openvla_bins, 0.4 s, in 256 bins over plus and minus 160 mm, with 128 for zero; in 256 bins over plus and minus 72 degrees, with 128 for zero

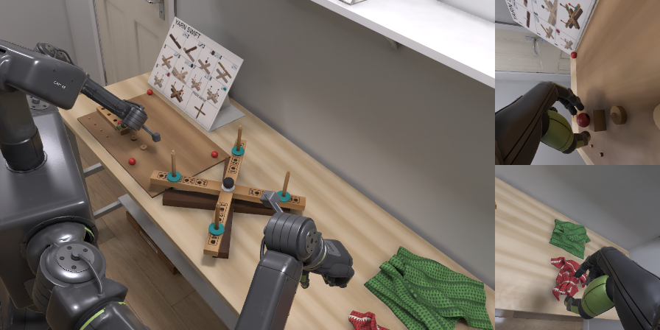R 135 219 824, -10 73 67, 90 -22 37, 22, tips 15 21 124, 15 73 125, 7 44 74, -9 40 66, -21 39 59. L -458 -154 1548, -70 31 64, -25 73 -64, 35, tips 14 -22 125, 24 -72 125, 7 -72 125, -10 -41 66, -22 -39 59. Base. Camera 1023, 9 -73 -67

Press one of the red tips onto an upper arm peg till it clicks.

128 128 128 128 128 128 58 128 128 128 128 128 128 128 128 128 128 128 128 128 128 128 127 127 127 122 139 110 94 128 128 128 128 128 128 128 128 128 128 128 128 128 128 128 128 128 128
